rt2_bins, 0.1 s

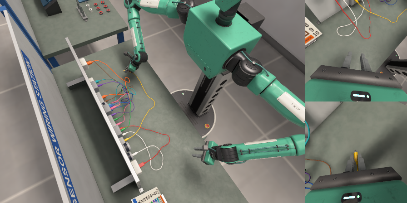R 457 -356 74, 45 -36 -82, -63 -78 0, 12. L 396 415 184, 36 -45 -81, -78 -63 0, 28. Base. Camera 754 497 1216, -26 -40 -88, -87 49 3

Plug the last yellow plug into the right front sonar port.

0 115 143 135 127 127 141 255 128 128 128 128 128 128 191 128 128 128
